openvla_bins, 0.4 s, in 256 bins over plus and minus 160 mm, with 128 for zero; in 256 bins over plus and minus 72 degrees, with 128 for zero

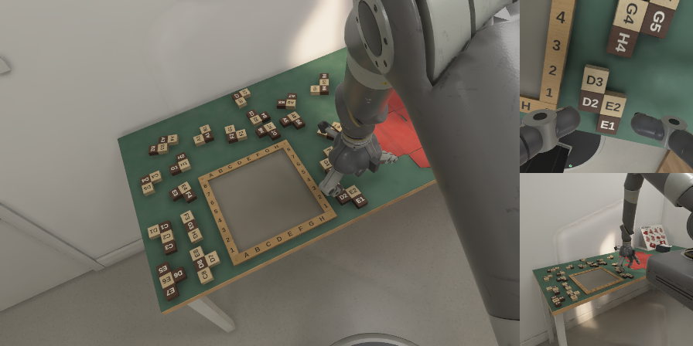R 223 21 814, 14 54 83, 79 -57 23, 47, tips 0 -37 162, 30 124 157, 0 34 160, -30 124 157. Base. Camera 775, -12 -55 -83

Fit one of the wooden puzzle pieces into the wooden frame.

115 133 143 130 136 139 80 128 127 124 128 128 127 128 132 129 128 128 127 128 128 128
